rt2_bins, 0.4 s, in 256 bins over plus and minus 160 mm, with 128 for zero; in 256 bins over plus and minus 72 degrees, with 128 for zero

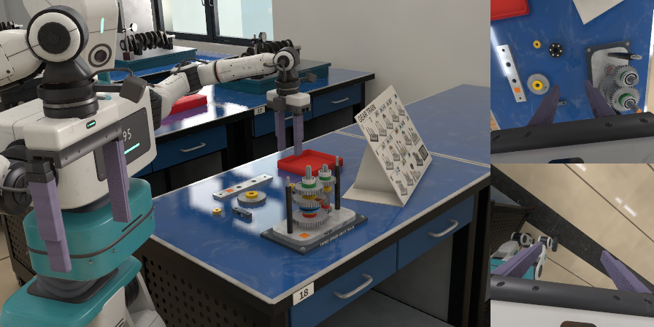R 333 -384 397, 0 0 -100, 0 -100 0, 128. L 320 575 191, 0 0 -100, 88 -47 0, 55. Base. Camera 769 -944 731, -34 88 -34, 94 34 -6

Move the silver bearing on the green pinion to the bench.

0 128 128 128 128 128 128 0 186 91 151 128 128 128 146 128 128 128
